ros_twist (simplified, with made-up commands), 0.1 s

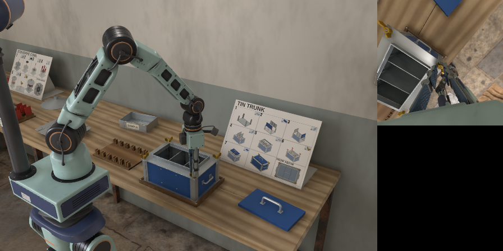R 377 -271 160, 0 -1 -100, -62 -79 0, 20. Base. Camera -609 -979 972, 72 53 -45, 58 -81 -3

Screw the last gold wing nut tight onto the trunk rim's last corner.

twist: {linear: {x: -0.001, y: -0.002, z: -0.003}, angular: {x: 0.00, y: 0.00, z: 0.04}}
gripper: {position: 0.000}
cmd_vel: {linear: {x: 0.000, y: 0.000}, angular: {z: 0.00}}
